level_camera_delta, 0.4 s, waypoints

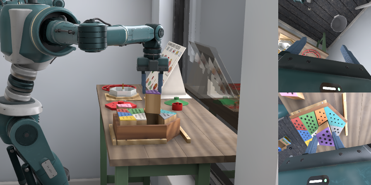R 50 296 1503, 0 100 0, 100 0 7, 46. L -427 200 2281, 0 100 0, -50 0 87, 110. Base. Camera 1305, 0 20 98, 100 -1 0

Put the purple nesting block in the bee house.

R501515500500501500484 B500500500
